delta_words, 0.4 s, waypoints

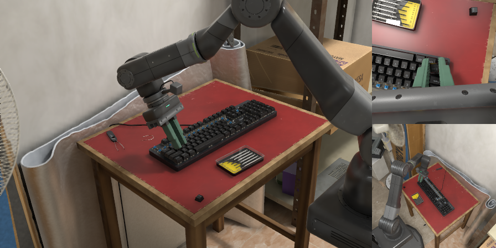R -49 635 1021, 40 88 -26, -54 -1 -84, 15. Base. Camera 710, -2 49 87, 100 5 0

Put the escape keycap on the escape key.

R left 67 down 15 away 50 cw 13 close 3 B500500500
